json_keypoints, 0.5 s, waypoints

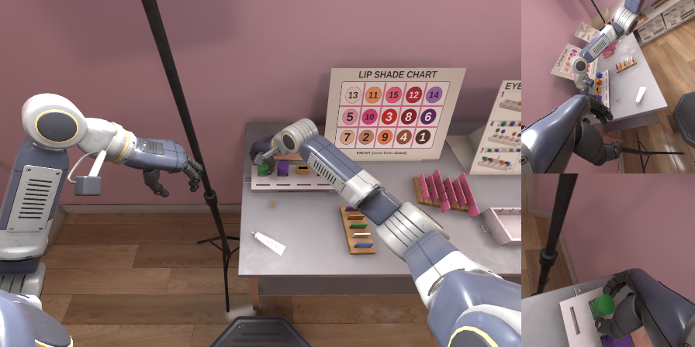R 599 -7 56, 0 -1 -100, 77 64 -1, 43, tips 15 18 124, 24 76 126, 7 76 126, -10 40 63, -22 40 57. L 395 177 232, 0 0 -100, -35 94 0, 43, tips 15 -18 125, 23 -76 125, 6 -76 126, -10 -40 66, -22 -39 60. Base. Head 0 53. Camera 108 1 662, 60 0 -80, 0 -100 0
{"right": {"points": [599.2, -6.7, 175.7, 574.8, -27.6, 55.9, 623.3, 12.7, 55.5], "thumb": [14.9, 17.8, 124.5], "index": [23.9, 75.8, 125.5], "middle": [6.6, 76.1, 125.6], "ring": [-9.8, 40.2, 63.0], "little": [-21.6, 39.9, 57.1]}, "left": {"points": [394.8, 176.6, 351.8, 383.6, 206.3, 231.9, 405.6, 147.4, 231.8], "thumb": [15.2, -17.8, 124.6], "index": [23.5, -75.7, 125.4], "middle": [6.4, -75.8, 125.5], "ring": [-10.3, -39.9, 66.1], "little": [-21.7, -38.8, 59.6]}, "base": [0.0, 0.0, 0.000], "head": [0.002, 0.920]}

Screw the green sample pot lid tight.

{"right": {"points": [601.2, -8.3, 176.8, 598.8, -33.8, 56.7, 603.9, 18.3, 56.9], "thumb": [14.9, 23.4, 124.0], "index": [23.9, 70.2, 125.4], "middle": [6.6, 70.0, 125.6], "ring": [-9.8, 40.2, 65.5], "little": [-21.1, 39.4, 59.1]}, "left": {"points": [394.7, 176.6, 351.9, 383.5, 206.5, 232.0, 405.5, 147.4, 231.8], "thumb": [15.4, -17.5, 124.6], "index": [23.6, -75.4, 125.4], "middle": [6.4, -75.9, 125.6], "ring": [-10.3, -39.8, 66.0], "little": [-21.5, -38.8, 59.7]}, "base": [0.1, -0.1, 0.000]}
